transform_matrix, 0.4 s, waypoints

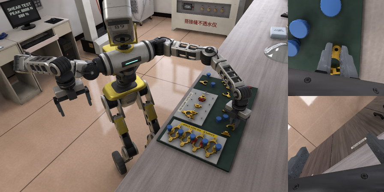R 293 -362 297, 0 0 -100, 0 100 0, 110. L 584 328 42, 0 0 -100, 99 17 0, 15. Base. Camera 1043 -392 881, -70 34 -63, 49 87 -8
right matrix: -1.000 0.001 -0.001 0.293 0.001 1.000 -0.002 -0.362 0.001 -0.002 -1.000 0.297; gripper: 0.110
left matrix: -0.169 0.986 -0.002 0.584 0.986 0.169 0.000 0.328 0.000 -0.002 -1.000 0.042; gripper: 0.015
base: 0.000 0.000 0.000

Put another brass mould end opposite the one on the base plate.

right matrix: -1.000 0.001 0.000 0.292 0.001 1.000 -0.002 -0.362 0.000 -0.002 -1.000 0.297
left matrix: 0.211 0.978 0.001 0.541 0.978 -0.211 0.002 0.298 0.002 0.001 -1.000 0.061; gripper: 0.000
